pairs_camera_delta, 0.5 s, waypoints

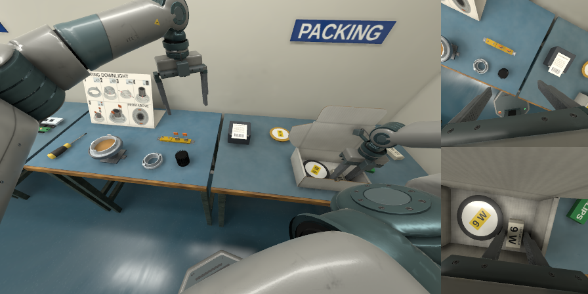R 534 135 670, 0 67 74, 99 9 -8, 49. L -121 -151 554, 0 68 74, 90 -32 29, 128. Base. Camera 1410, 0 -67 -74

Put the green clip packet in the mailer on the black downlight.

R: position x=+10 y=-65 z=-67 rotation rx=+1.0 ry=-2.6 rz=-1.8 grip=+50 | L: position x=+0 y=+0 z=+0 | base forward=+0 left=+0 turn_left=+0.0
